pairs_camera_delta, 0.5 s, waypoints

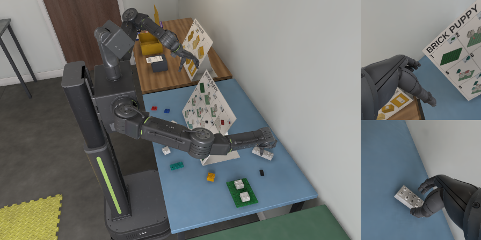R 404 143 1290, 5 75 66, 57 -57 60, 45, tips 12 10 104, 20 68 105, 6 68 106, -8 34 55, -18 33 50. L 45 -280 1451, 5 75 66, -97 20 -14, 81, tips 13 10 103, 18 -89 104, 3 -90 105, -11 -90 102, -24 -88 86. Base. Camera 1020, -6 -75 -66

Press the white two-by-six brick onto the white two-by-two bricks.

R: position x=+0 y=+13 z=+12 rotation rx=+0.0 ry=+0.5 rz=+0.3 grip=-16 thumb thumb_x=+0 thumb_y=+8 thumb_z=+0 index index_x=+0 index_y=-8 index_z=+0 middle middle_x=+0 middle_y=-9 middle_z=+0 ring ring_x=+0 ring_y=+0 ring_z=+0 little little_x=+0 little_y=+0 little_z=-1 | L: position x=+0 y=+0 z=+0 | base forward=+0 left=+1 turn_left=+0.0
